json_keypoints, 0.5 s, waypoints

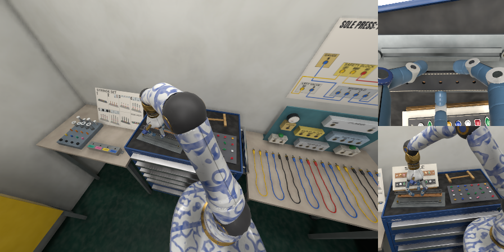R 499 230 1037, 0 0 -100, 87 49 0, 44, tips 0 -29 146, 25 13 145, -29 16 147. Base. Camera 18 138 1605, 66 -11 -74, -17 -99 0
{"arm": {"points": [499.0, 230.5, 1156.6, 471.1, 214.2, 1036.6, 527.2, 245.6, 1036.5], "thumb": [0.0, -29.2, 145.7], "index": [24.8, 12.9, 145.2], "middle": [-29.0, 16.3, 146.6]}, "base": [0.0, 0.0, 0.000]}

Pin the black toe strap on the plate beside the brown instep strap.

{"arm": {"points": [489.7, 236.7, 1143.5, 468.4, 224.5, 1023.5, 511.7, 248.6, 1023.6], "thumb": [0.0, -27.3, 144.9], "index": [20.2, 13.3, 144.2], "middle": [-20.4, 11.7, 144.2]}, "base": [0.1, -0.2, 0.000]}
